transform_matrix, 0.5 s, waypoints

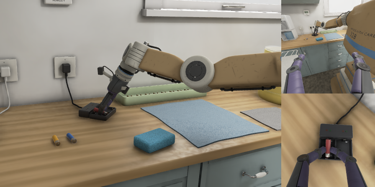R 376 -817 28, 35 -33 -88, -68 -73 0, 8, tips 0 -13 145, 0 11 146. L 312 101 218, -22 -95 -23, -97 23 -1, 126, tips 0 75 146, 0 -74 147. Camera 739 160 411, -44 -85 -29, -89 45 4
right matrix: 0.641 -0.682 0.352 0.376 -0.599 -0.731 -0.327 -0.817 0.480 -0.002 -0.877 0.028; gripper: 0.008; thumb: 0.000 -0.013 0.145; index: 0.000 0.011 0.146
left matrix: -0.065 -0.973 -0.220 0.312 -0.225 0.229 -0.947 0.101 0.972 -0.012 -0.233 0.218; gripper: 0.126; thumb: 0.000 0.075 0.146; index: 0.000 -0.074 0.147

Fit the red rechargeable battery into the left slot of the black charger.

right matrix: 0.666 -0.683 0.301 0.377 -0.624 -0.731 -0.277 -0.817 0.408 -0.003 -0.913 0.021; gripper: 0.000; thumb: 0.000 -0.003 0.141; index: 0.000 -0.002 0.140
left matrix: -0.065 -0.973 -0.220 0.312 -0.224 0.229 -0.947 0.101 0.972 -0.013 -0.233 0.218
